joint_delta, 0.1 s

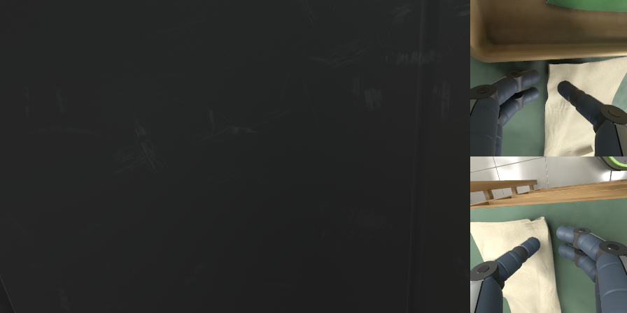R joints -58 17 74 -56 -99 -85, 436 110 32, 21 -19 -96, -72 64 -28, 20, tips 0 -19 146, 12 18 147, -12 18 146. L joints 21 9 85 52 -70 109, 588 297 32, 21 -18 -96, 72 -64 28, 20, tips 0 19 146, 12 -18 146, -12 -18 147. Torso joints 667. Base. Camera -263 -30 635, 93 11 -35, 7 -99 -12

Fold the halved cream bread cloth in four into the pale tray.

R505495549526481466501t500500500i500500500m500501500 L493503537456468547501t500501500i500500500m500500500
